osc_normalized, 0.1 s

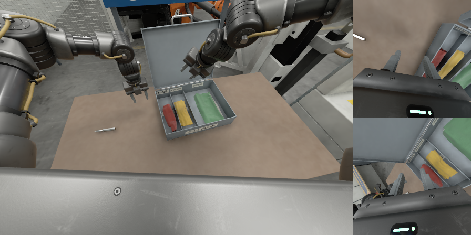R 589 -30 1132, 45 40 -80, -26 -80 -54, 42. L 558 219 975, 0 0 -100, 42 -91 0, 59. Base. Head 2 58. Camera 119 2 1492, 53 2 -85, 4 -100 0

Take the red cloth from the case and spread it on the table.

[-0.066, 0.001, -0.058, -0.076, 0.024, 0.072, 0.24, 0.020, -0.060, -0.001, 0.000, 0.008, -0.018, -0.07, 0.000, 0.000, 0.000, 0.000, 0.000]
